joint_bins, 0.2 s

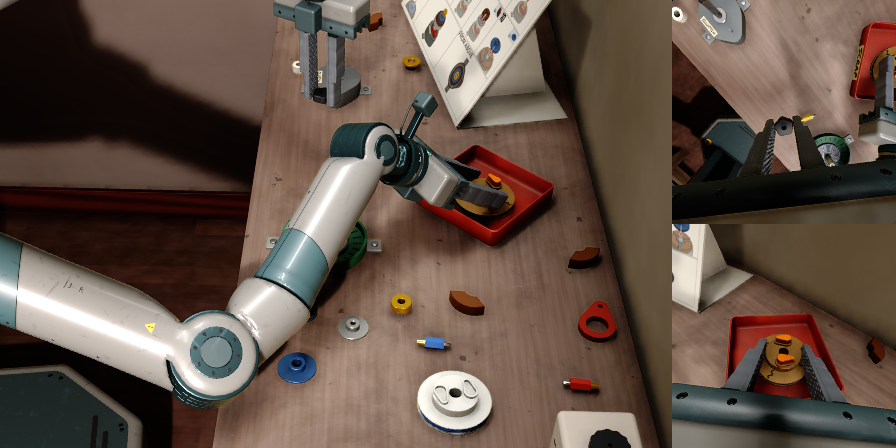R joints 64 20 -57 87 -145 62 32, 854 -24 34, 74 35 -57, 42 -91 0, 54. L joints 107 24 -92 90 -75 95 119, 627 87 141, 0 0 -100, 80 -60 0, 28. Torso joints 591. Base. Camera 513 -1127 951, 8 75 -66, 99 -11 0

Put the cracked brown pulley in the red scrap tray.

128 128 129 128 129 128 128 135 128 128 128 128 128 128 128 0 128 128 128 128
